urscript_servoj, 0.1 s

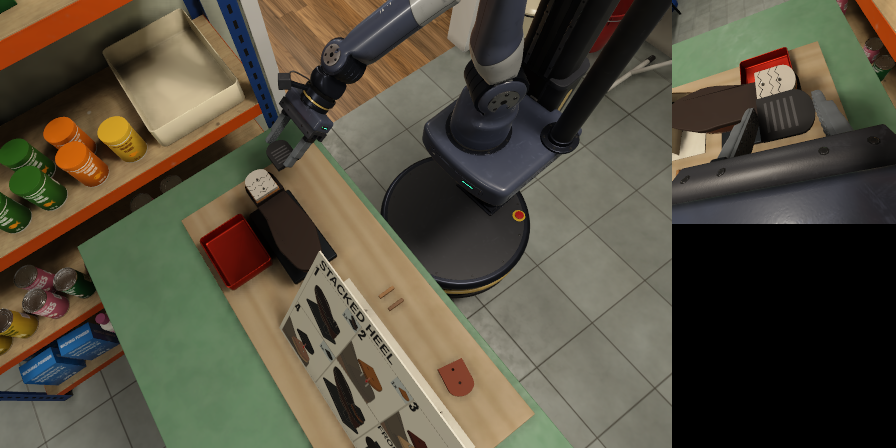R joints 30 16 110 -102 -21 -94, 517 -175 207, 79 -6 -61, -7 -100 0, 65. Torso joints 510. Base. Camera 678 329 955, -18 -36 -92, -78 62 -9
servoj([0.5260, 0.2729, 1.9229, -1.7842, -0.3650, -1.6345])
rq_move(105)
set_torso([0.510])
set_base([0.000, 0.000, 0.0000])

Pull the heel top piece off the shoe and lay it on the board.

servoj([0.5840, 0.2901, 2.0240, -1.5550, -0.3913, -1.9257])
rq_move(184)
set_base([0.000, 0.000, 0.0001])
